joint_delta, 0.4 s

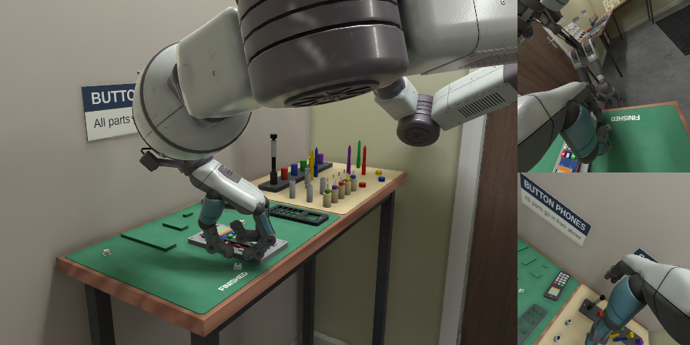R joints 84 24 -35 118 33 -115 47, 711 -82 1058, 0 0 -100, 100 0 0, 119, tips 21 -14 152, 30 130 154, 6 130 155. L joints 114 55 -103 92 118 -93 -123, 618 324 819, -1 0 -100, 93 38 0, 3, tips 24 -41 134, 26 -75 136, 9 -54 93. Torso joints 408. Camera 254 901 1146, 47 -84 -25, -87 -49 -1

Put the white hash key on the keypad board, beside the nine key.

L488501500496492506492501t500500500i500500500m500500500
